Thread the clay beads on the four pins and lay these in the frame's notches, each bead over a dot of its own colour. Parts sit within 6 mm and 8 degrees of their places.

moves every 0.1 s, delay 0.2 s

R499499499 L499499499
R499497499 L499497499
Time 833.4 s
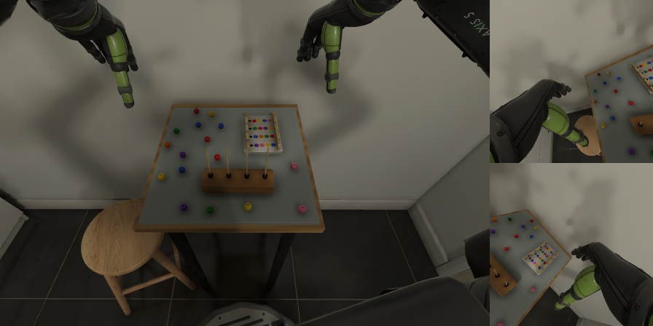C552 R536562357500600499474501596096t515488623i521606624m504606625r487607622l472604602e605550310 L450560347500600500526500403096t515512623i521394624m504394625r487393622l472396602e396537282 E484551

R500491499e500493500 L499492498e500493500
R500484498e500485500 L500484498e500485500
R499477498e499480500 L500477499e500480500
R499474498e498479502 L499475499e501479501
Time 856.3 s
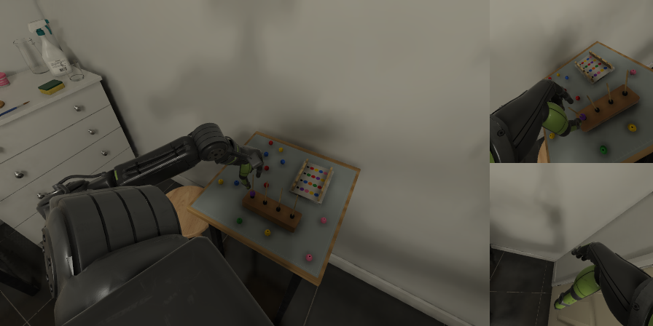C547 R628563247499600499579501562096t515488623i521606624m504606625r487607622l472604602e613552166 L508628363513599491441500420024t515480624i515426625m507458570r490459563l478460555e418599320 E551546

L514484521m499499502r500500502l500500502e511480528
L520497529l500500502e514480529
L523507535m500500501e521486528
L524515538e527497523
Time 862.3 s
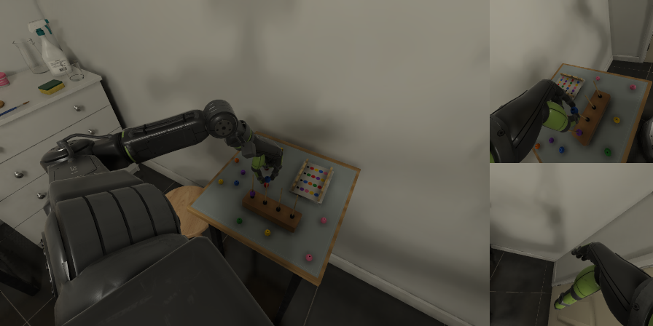C547 R628563247499600499579501562096t515488623i521606624m504606625r487607622l472604602e613552166 L517625356506599485408500460006t515468624i516440625m507456566r490459559l479459553e420586331 E551546

L500524499
L500527499
L500528498
L500526498
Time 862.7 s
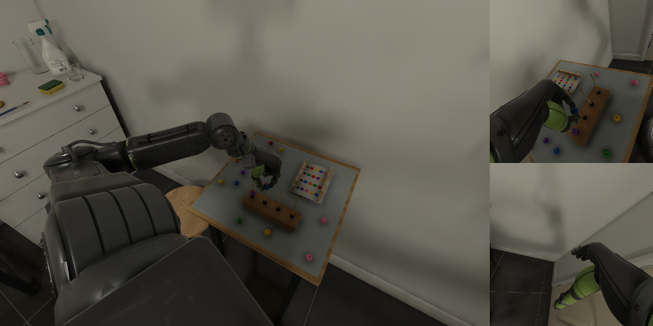C547 R628563247499600499579501562096t515488623i521606624m504606625r487607622l472604602e613552166 L517635356506599485408500460006t515468624i516440625m507456566r490459559l479459553e420590330 E551546

L499522499
L500515499
L500507499
hold
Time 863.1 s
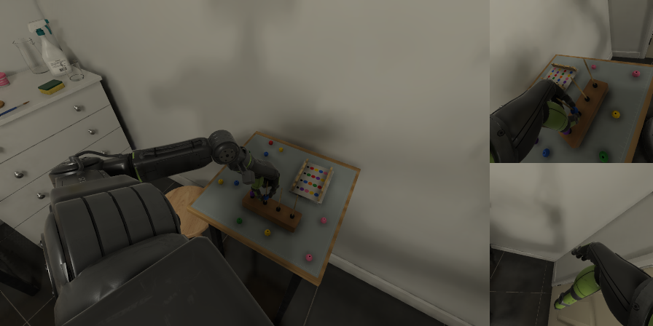C547 R628563247499600499579501562096t515488623i521606624m504606625r487607622l472604602e613552166 L517645356506599485408500460006t515468624i516440625m507456566r490459559l479459553e421594327 E551546

L499499499t502495499m500500501l500500501
hold
hold
hold
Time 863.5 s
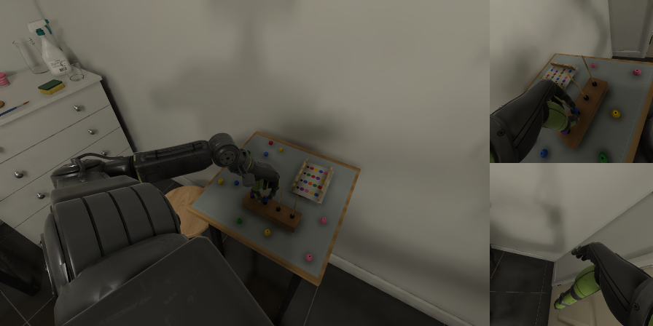C547 R628563247499600499579501562096t515488623i521606624m504606625r487607622l472604602e613552166 L517646356506599485408500460005t516468624i516440625m507456566r490459559l478459554e421594327 E551546

Lt500497499i500504499
L500496499t500499500i500501500
L500489499t500501500i500499500
L499480499t500503500i500497500
L499468499t500505500i500495500
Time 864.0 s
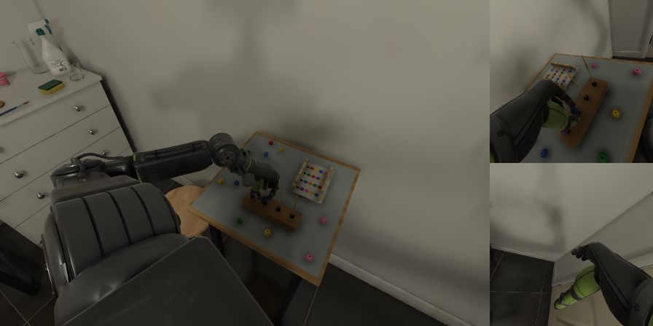C547 R628563247499600499579501562096t515488623i521606624m504606625r487607622l472604602e613552166 L517645356506599485408500460006t516469624i516439626m507456567r490459559l478459554e421594328 E551546

L500458500t500512500i500487500m500500502r500500502l500500502
L500455501t499510500i499489500r500500503l500500503
L498458504500499500500m500500506r500500503
L496466513500498500500r500500503
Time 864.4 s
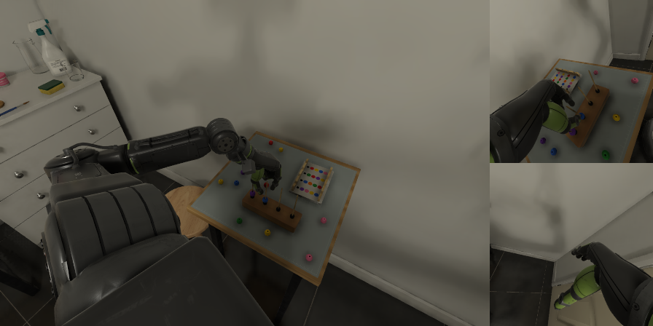C547 R628563247499600499579501562096t515488623i521606624m504606625r487607622l472604602e613552166 L517630356506599486408500460019t516477624i516430626m507456568r490459560l478459555e420587331 E551546

L495477522500497500500m499500504l500500502
L493491532500495500500r500500502
L492503539500494500500m500500501
L491513542500494500500r500501501l501501501
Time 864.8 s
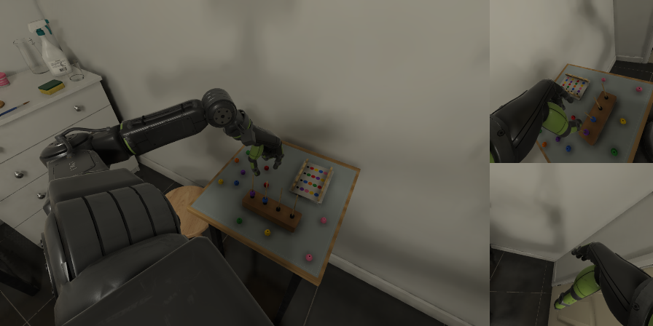C547 R628563247499600499579501562096t515488623i521606624m504606625r487607622l472604602e613552166 L516618362507599486410500457025t515481624i515425626m506456573r490459564l478459557e420583334 E551546

L490519542500493500500r500501501
L491523541500493500500r500501501
L491524541501493500500l500501501
L491526539501492500500
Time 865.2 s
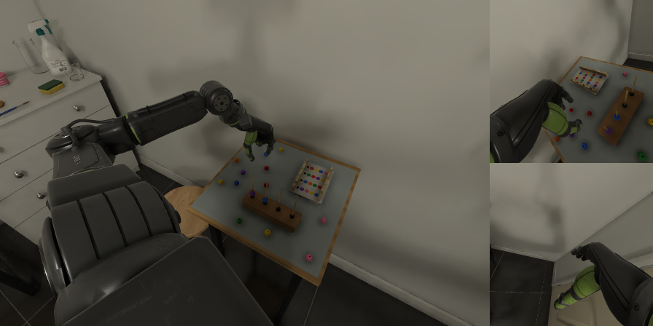C547 R628563247499600499579501562096t515488623i521606624m504606625r487607622l472604602e613552166 L512623380508599486414500449026t515481624i515425626m506457574r490459565l479460559e423581337 E551546

L491528538501492500500
L492529537501493500500
L492529537501493500500
L493529536501493500500
